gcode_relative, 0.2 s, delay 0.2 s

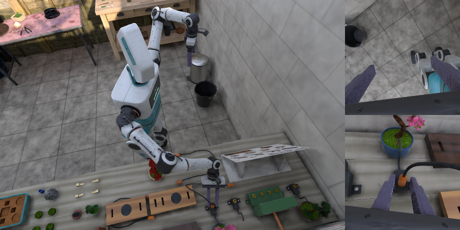R 582 -477 52, 14 -70 -70, -98 -22 2, 34. L 309 314 442, 0 0 -100, 0 -100 0, 128. Base. Camera 464 -700 1273, -17 54 -83, 97 23 -6

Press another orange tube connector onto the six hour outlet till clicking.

T1 G91 G1 X-2.1 Y13.3 Z13.4
